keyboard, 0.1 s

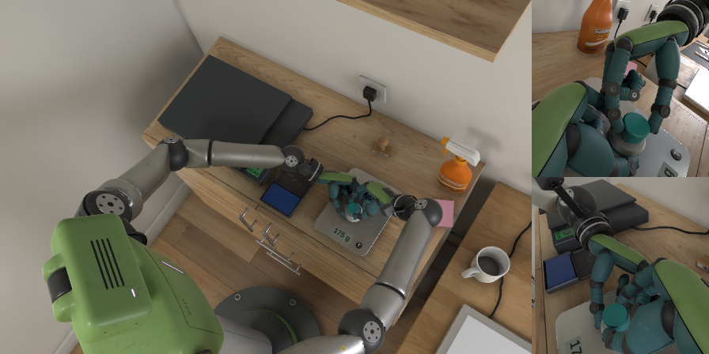R -18 1276 425, -69 71 -16, -23 -1 97, 18, tips 15 23 124, 15 68 126, 6 44 74, -10 40 66, -21 39 60. L -22 1306 428, 28 53 -80, -94 0 -33, 25, tips 14 -19 124, 14 -73 125, 6 -45 63, -10 -42 56, -22 -42 51. Camera 1350, -19 91 38, 98 20 0

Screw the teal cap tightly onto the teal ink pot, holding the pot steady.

R> d1 r1 e2 x16 thumb 0 7 -2 index 1 -6 -2 ring 0 0 -1 little 0 0 -1 L> x15 index 1 1 0 ring 0 -1 -1
